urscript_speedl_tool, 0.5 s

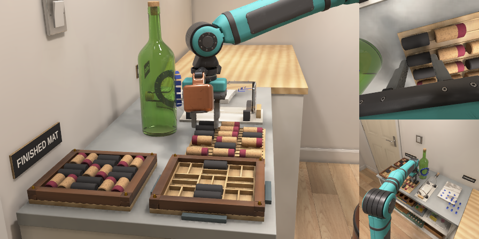R 57 366 1059, 0 100 0, 98 0 -21, 49. Camera 405, -1 32 95, 100 3 0

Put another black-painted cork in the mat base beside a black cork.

speedl(in_tool([-0.048, 0.011, -0.065, 0.00, 0.00, 0.00]), a=5)
rq_move(164)
